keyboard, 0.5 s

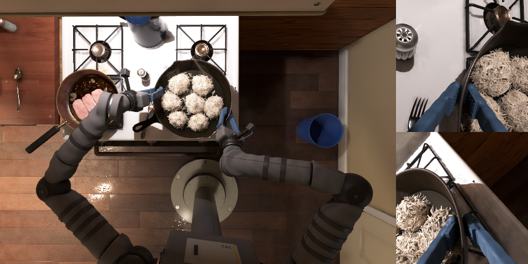R 99 951 66, -3 70 71, 83 41 -37, 4. L -172 952 151, 45 83 33, 89 -42 -16, 4. Camera 1047, -1 100 -1, 100 1 0

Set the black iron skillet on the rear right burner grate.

R> d11 r14 w59 q4 x4 L> d6 r14 w40 q4 x4
